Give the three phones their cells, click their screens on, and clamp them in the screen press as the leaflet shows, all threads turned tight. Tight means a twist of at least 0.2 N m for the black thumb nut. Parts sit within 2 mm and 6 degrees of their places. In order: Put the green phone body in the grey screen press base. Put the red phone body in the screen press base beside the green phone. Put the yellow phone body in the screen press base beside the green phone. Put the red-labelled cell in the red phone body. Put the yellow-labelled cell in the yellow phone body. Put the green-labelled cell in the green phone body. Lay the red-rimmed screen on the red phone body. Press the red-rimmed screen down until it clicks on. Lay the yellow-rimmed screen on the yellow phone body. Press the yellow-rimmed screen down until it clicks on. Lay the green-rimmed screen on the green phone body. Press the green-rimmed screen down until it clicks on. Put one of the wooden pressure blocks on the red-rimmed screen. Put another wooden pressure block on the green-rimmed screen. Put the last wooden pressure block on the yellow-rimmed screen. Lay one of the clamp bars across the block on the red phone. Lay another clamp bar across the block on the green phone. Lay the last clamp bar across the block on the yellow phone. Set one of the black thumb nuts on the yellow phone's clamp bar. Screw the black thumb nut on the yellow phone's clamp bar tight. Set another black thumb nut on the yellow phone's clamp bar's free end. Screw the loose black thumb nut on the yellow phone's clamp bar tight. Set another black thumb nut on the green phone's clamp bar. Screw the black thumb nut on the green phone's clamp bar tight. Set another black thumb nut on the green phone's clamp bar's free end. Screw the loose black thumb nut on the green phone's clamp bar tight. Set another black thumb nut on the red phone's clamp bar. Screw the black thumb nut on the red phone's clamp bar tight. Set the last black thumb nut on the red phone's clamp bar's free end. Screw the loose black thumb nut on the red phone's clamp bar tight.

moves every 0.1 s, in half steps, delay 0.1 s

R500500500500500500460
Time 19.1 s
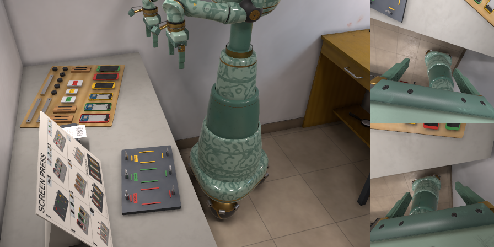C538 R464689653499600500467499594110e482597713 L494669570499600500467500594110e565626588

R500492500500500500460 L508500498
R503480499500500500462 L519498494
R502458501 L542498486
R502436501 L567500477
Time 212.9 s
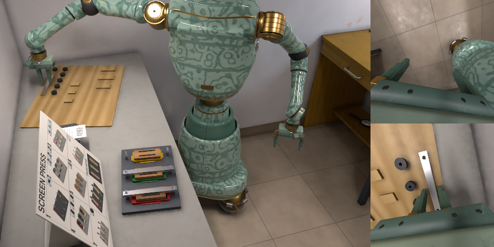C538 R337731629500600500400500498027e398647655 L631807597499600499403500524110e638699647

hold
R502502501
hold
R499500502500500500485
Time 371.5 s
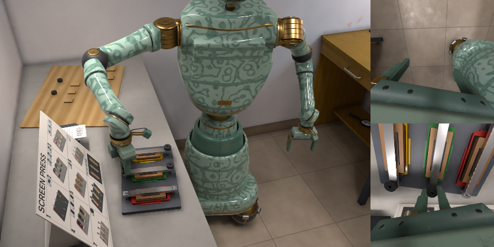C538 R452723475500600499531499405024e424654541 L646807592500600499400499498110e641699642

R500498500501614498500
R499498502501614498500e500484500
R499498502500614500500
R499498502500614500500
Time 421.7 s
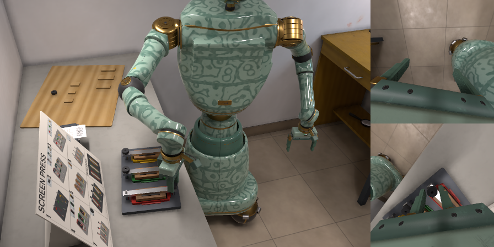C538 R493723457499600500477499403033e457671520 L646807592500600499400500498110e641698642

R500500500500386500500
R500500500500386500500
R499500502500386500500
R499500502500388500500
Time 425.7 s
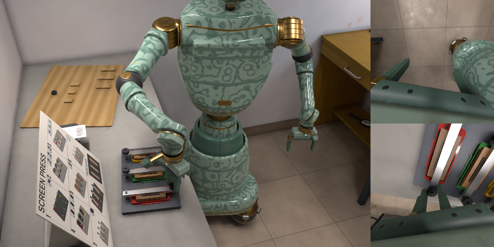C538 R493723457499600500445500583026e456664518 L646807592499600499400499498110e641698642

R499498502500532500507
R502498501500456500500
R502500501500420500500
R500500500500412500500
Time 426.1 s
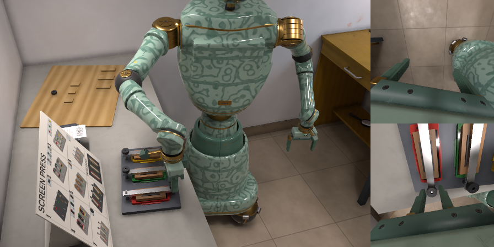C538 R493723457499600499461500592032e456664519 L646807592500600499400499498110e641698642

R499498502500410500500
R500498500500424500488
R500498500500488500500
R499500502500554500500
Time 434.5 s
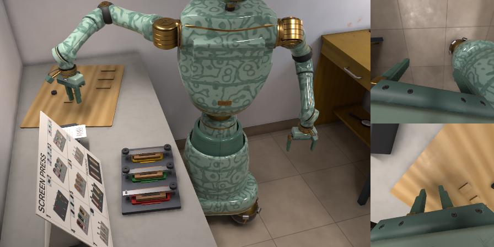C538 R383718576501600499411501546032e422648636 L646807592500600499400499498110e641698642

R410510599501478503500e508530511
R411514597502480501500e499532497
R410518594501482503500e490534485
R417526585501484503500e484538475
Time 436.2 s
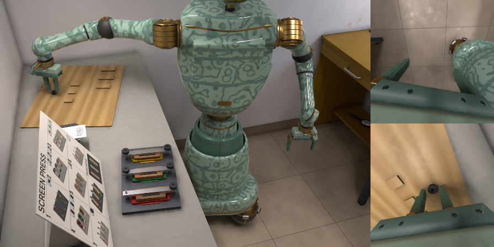C538 R351730611500600500403500525032e420662631 L646807592500600499400499498110e641699642

R499522502
R499514502
R499506502
hold
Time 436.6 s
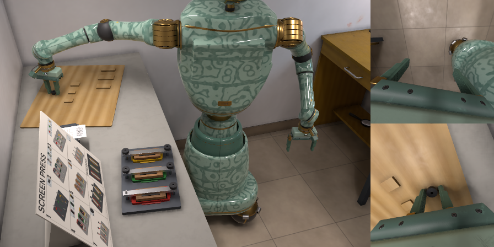C538 R351734611500600500403500524032e419664630 L646807592500600499400500498110e641699642

hold
R500500500499500502487
hold
hold
hold
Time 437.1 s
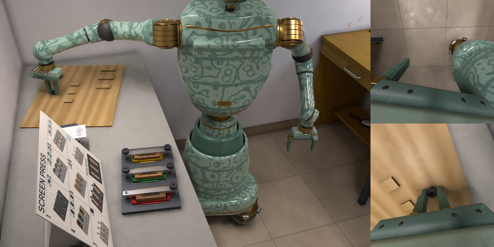C538 R351734611499600499403499524024e420664631 L646807592500600499400500498110e641699642

R501498498500500500493
R501492498500500500504
R500486500
R501484503
R501484503
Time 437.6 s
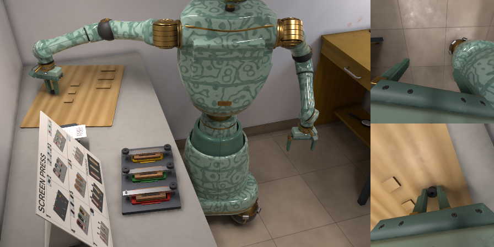C538 R351732611499600499403499524024e420663631 L646807592500600499400500498110e641699642

R500490500
hold
hold
hold
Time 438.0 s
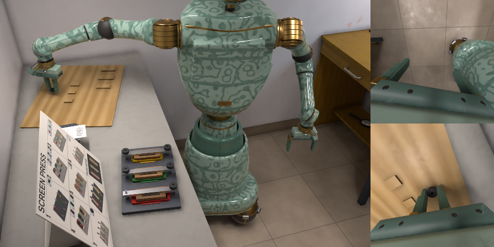C538 R351731611499600499403499524024e420662631 L646807592500600499400500498110e641699642

R504484497500496500500
R512468491500490500500
R532454470500482500500
R556450448501474498500
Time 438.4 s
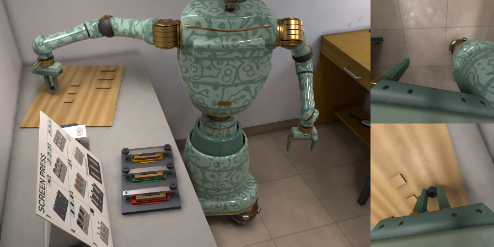C538 R353726609499600499402499519024e420661633 L646807592500600499400500498110e641699642

R576454428501466498500e521476532
R589466416499458497500e520486527
R594476412499452497500e512488516
R594484410499448497500e503490504
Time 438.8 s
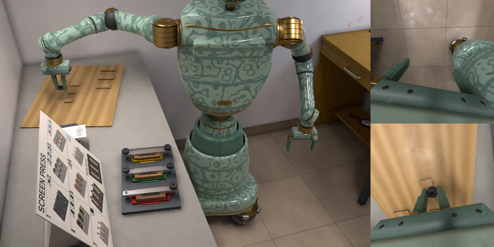C538 R369718594499600500400499492024e425655640 L646807592500600499400499498110e641698642

R594488410499444497500e496494495
R594492410499442497500e489498487
R594496410501440498500e479500475
R594498410501438498500e474502468
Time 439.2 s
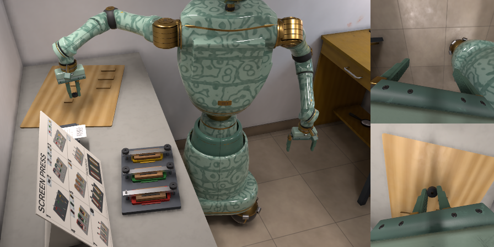C538 R389715575500600500412499453024e424654639 L646807592500600499400500498110e641699642

R592498411498436499500e469504456
R590500410498434499500e463502446
R588500409499432497500e458502427
R588500409501432498500e456502417
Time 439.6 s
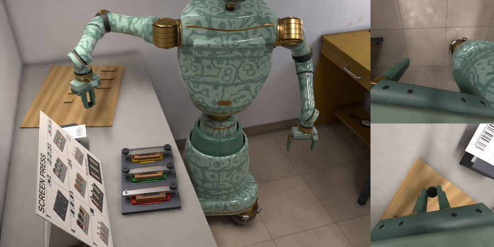C538 R408715556499600500442500418024e418654630 L646807592500600499400500498110e641698642

R585500407498432499500e460504406
R583500406498432499500
R579500404499434497500
R577500401501434498500
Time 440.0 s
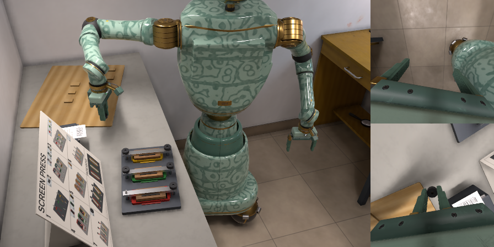C538 R426715537500600500489500401024e409654610 L646807592500600499400500498110e641699642

R573500399498434499500
R570498397498436499500
R564498391498438499500
R558500386498438499500e526482368
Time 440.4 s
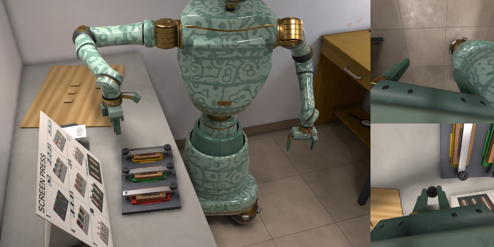C538 R442715515500600501536501407024e407651582 L646807592500600499400500498110e641699642

R549500381498440499500e538484375
R540496376497442501500e547490384
R529500372498446499500e555500391
R517502368496448498500e563506398
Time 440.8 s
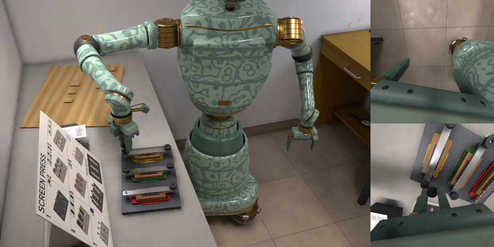C538 R452715490500600501573501431024e415648554 L646807592500600499400500498110e641698642

R511502367496452498500e572510405
R507502370496458500500
R505508382496466500500
R503516402497474501500
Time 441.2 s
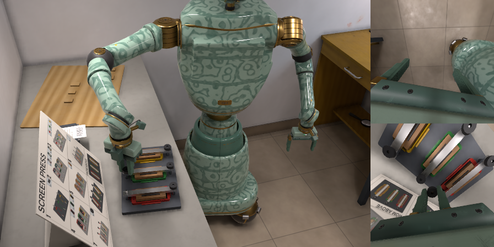C538 R455716460501600501592500462024e436652529 L646807592499600499400499498110e641698642

R502520437496484503500
R499520472496492503500
R495512493
hold
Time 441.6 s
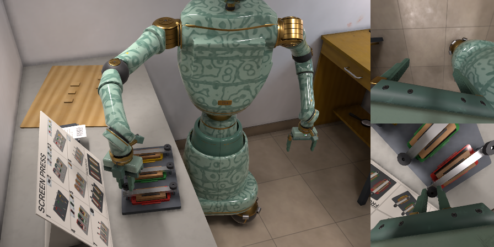C538 R456720452500600500595500470024e445655523 L646807592500600499400499498110e641698642

hold
hold
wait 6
R498502499
R499506497501496498500
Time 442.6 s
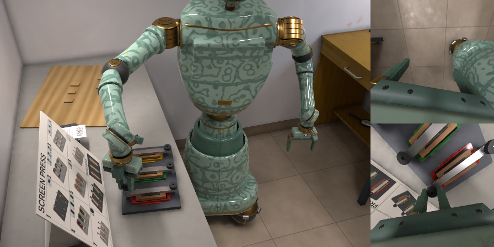C538 R455720452500600500595500469024e445656523 L646807592500600499400499498110e641698642

R499506497501472498500
R498506499500448500500
R499504502498436499500
R499506502498434499500
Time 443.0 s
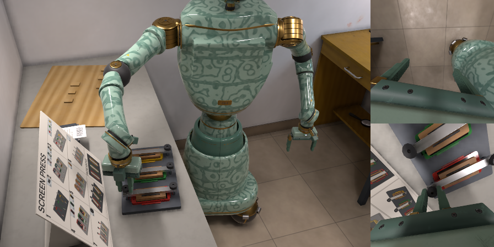C538 R455721451500600500600500494024e446657522 L646807592499600499400499498110e641698642

R500504500500434500500e500502500
R500500500499440502500
R500498500500462500500
hold
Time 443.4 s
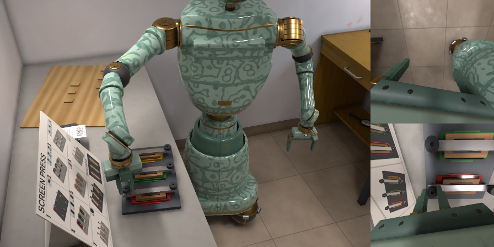C538 R455722451500600500592500538023e445658522 L646807592500600499400499498110e641699642

R500500500500498500500
hold
hold
hold
R500502500500516500500
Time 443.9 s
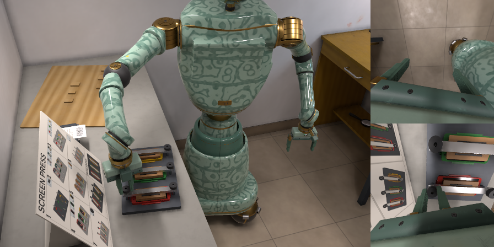C538 R455722451500600500591500541023e446658522 L646807592500600499400499498110e641698642

R500506500500536500500
R500506500500568500500
R500502500499596502500
R500502500499612502500e499488497
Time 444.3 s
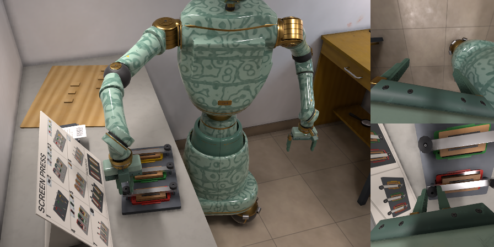C538 R455723451500600500599500515023e446658522 L646807592499600499400499498110e641698642

R500502500500614500500
R500502500502614501500
R500502500502614501500
R500502500502614501500e504486497
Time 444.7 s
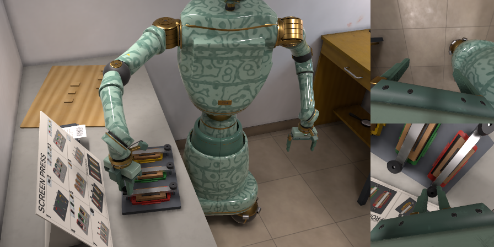C538 R455723451500600500578500437023e446656522 L646807592499600499400499498110e641698642

R500502500502614501500
R500502500502614501500
R500502500502614501500
R500502500502614501500e506490494
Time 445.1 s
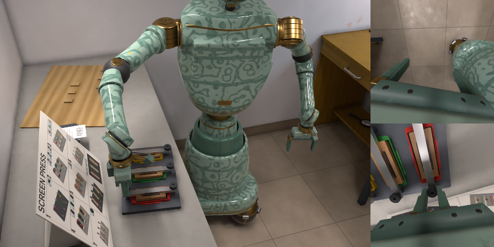C538 R455723451500600499495499400023e446654522 L646807592500600499400499498110e641698642

R500502500502614501500
R500502500502614501500
R500502500503614499500e510488494
R500502500503614499500
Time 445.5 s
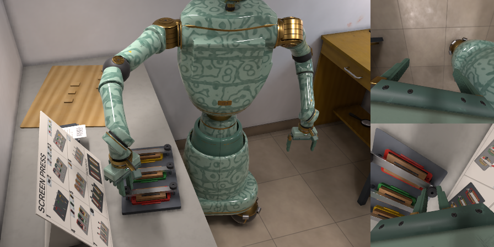C538 R455723451500600499430499429023e446652522 L646807592499600499400499498110e641699642

R500502500502614501500
R500502500502614501500
R500502500502614501500
R500502500502614501500
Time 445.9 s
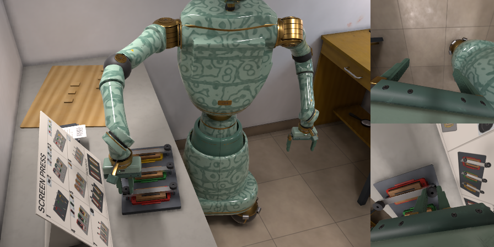C538 R455723451500600500400500505023e447649521 L646807592500600499400499498110e641698642

R500502500502614501500e500504500
R500502500502614501500
R500502500502614501500
R500502500502614501500e503502499
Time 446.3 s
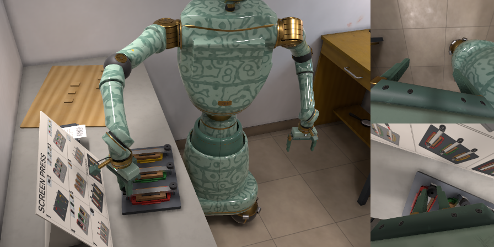C538 R455723451500600500437500577023e447649521 L646807592500600499400499498110e641699642

R500502500502614501500
R500502500502614501500
R500502500502604501510
R500502500502552501509
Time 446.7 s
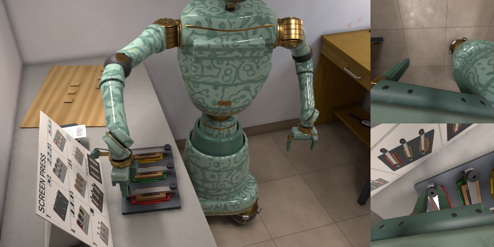C538 R455723451500600499515501599023e448648521 L646807592500600499400499498110e641699642

R500500500502490501500
R499498502500438500500
R499498502498404499500
R499500502500390500500
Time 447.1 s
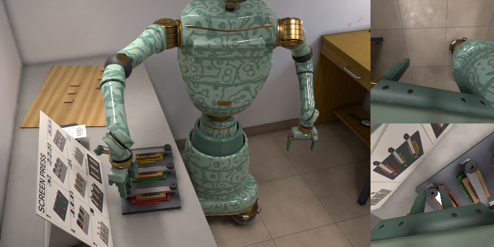C538 R455723451500600500519500598032e448649521 L646807592500600499400499498110e641699642

R500498500500388500500
R500498500500390500500
R499500502499390497500
R499500502499390497500e497508501
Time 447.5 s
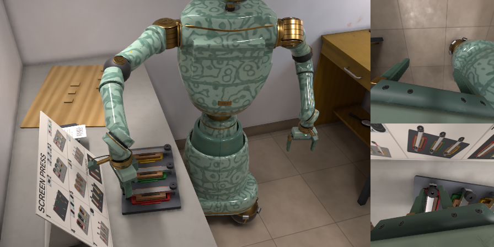C538 R455723451500600500442500581032e447652521 L646807592500600499400499498110e641699642

R500500500500390500500
R503498499500388500500
R502500501500388500500
R499498502498390499500
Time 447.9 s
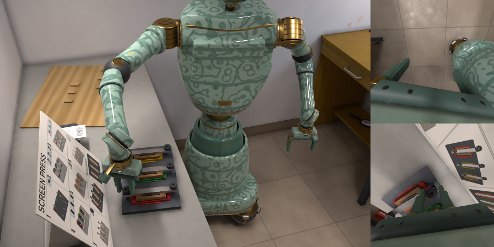C538 R455723451500600500401500513032e446654522 L646807592499600499400499498110e641698642

R500498500498390499500e496506503
R500500500498388499500
R500500500500390500500
R499500502500390500500
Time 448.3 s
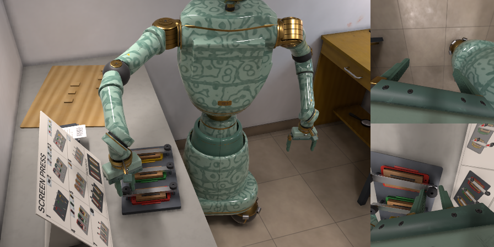C538 R455723451500600500429500429032e446657522 L646807592499600499400499498110e641699642

R500498500500390500500
R500498500498388499500e500504500
R502500501498388499500
R500498500498390499500
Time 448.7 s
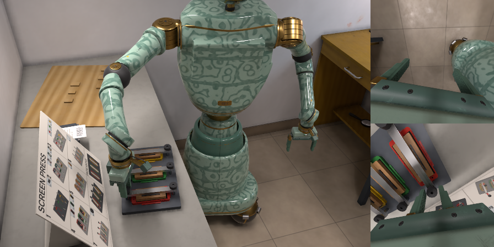C538 R455723451500600500493500400032e446659522 L646807592500600499400500498110e641698642

R499500502500390500500
R500500500500390500500
R500500500498388499500e500504500
R500498500498388499500
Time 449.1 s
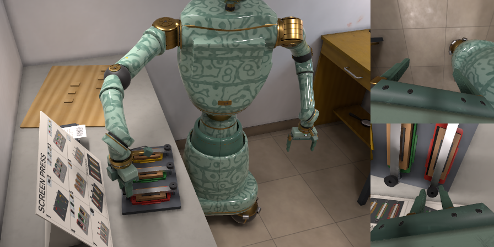C538 R455723451500600500575500433032e446661523 L646807592500600499400499498110e641698642

R499498502500390500500
R500500500500390500500
R500500500498396499500
R500498500498434499500
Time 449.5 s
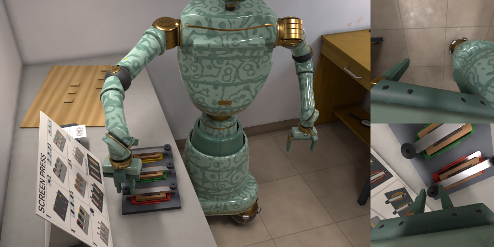C538 R455723451500600500600500508032e446663523 L646807592500600499400499498110e641698642

R500500500500476500500
R500500500
hold
R499498502500508500489
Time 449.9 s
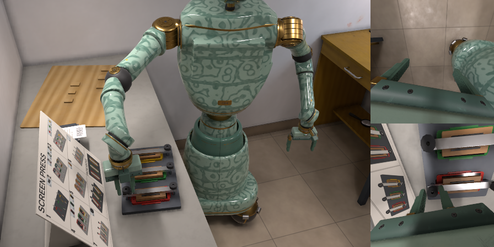C538 R455723451500600500596500528032e446663523 L646807592499600499400499498110e641698642

R500498500500546500500
R500498500500588500500e496488498
R500498500500610500500
R500498500502616501500
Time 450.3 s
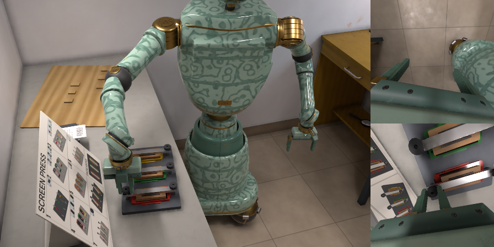C538 R455723451500600500599500486025e446661523 L646807592500600499400499498110e641699642

R500498500502616501495
R500498500501614503500
R500498500501614503500e500486500
R500498500502614501500
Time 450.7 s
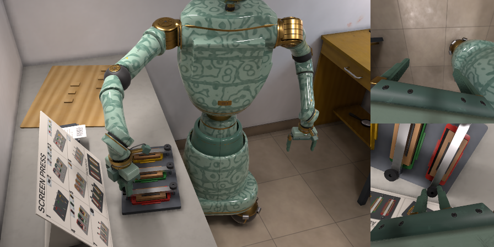C538 R455723451500600500563500423025e446661523 L646807592500600499400500498110e641698642

R500498500502614501500
R500498500502614501500
R500498500502614501500
R500498500502614501500e503484499
